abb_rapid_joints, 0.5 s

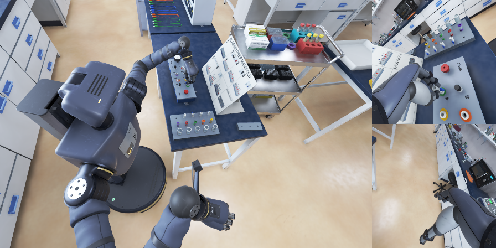R joints 105 53 -70 119 79 -98 62, 484 -201 1034, 0 0 -100, 100 0 0, 96, tips 15 -12 123, 21 106 124, 4 106 125, -13 107 122, -28 104 102. L joints -34 60 68 107 104 -102 -48, 301 510 891, 1 0 -100, -67 74 0, 3, tips 14 -36 124, 24 -54 125, 6 -54 125, -10 -43 56, -22 -41 51. Torso joints 543. Base. Camera 349 -263 1663, -1 51 -86, 98 17 9
T_ROB_R: MoveAbsJ [104.6,53.4,-70.2,118.6,79.1,-97.6,62.3], vmax, fine, tool0;
T_ROB_R: g_MoveTo 96.0;
T_ROB_R: Set_thumb [14.9,-12.0,123.1];
T_ROB_R: Set_index [21.1,105.6,124.2];
T_ROB_R: Set_middle [3.9,106.3,125.3];
T_ROB_R: Set_ring [-12.5,106.7,121.6];
T_ROB_R: Set_little [-28.1,104.4,102.2];
T_ROB_L: MoveAbsJ [-33.6,59.7,68.4,107.4,103.9,-101.9,-47.6], vmax, fine, tool0;
T_ROB_L: g_MoveTo 3.2;
T_ROB_L: Set_thumb [14.2,-35.8,123.6];
T_ROB_L: Set_index [23.8,-53.6,125.4];
T_ROB_L: Set_middle [6.1,-54.4,125.1];
T_ROB_L: Set_ring [-10.0,-42.9,55.6];
T_ROB_L: Set_little [-21.8,-41.4,50.7];
Set_torso [543.0];
Set_base [0.0,0.0,0.0];

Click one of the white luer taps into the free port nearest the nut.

T_ROB_R: MoveAbsJ [104.7,52.8,-70.3,118.3,79.0,-97.8,62.4], vmax, fine, tool0;
T_ROB_L: MoveAbsJ [-34.1,57.5,67.3,107.7,101.4,-100.4,-47.1], vmax, fine, tool0;
T_ROB_L: g_MoveTo 0.0;
T_ROB_L: Set_thumb [16.8,-55.5,115.7];
T_ROB_L: Set_index [21.7,-44.3,121.9];
T_ROB_L: Set_middle [5.3,-44.5,120.1];
T_ROB_L: Set_ring [-10.3,-42.3,55.8];
T_ROB_L: Set_little [-21.1,-40.5,51.2];
